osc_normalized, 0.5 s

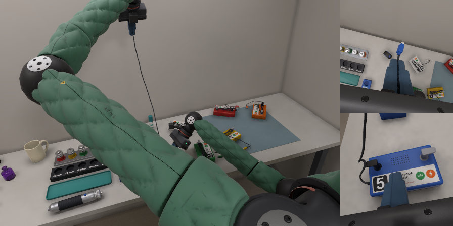R 793 243 43, -13 69 -71, 98 18 0, 0. L 986 306 605, 47 7 -88, 4 -100 -5, 1. Camera -66 406 845, 82 -18 -54, -26 -96 -8

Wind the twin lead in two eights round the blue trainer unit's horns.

[0.000, 0.001, 0.000, 0.000, 0.000, 0.000, 0.99, 0.561, -0.295, -0.333, 0.011, 0.007, -0.014, 0.99]
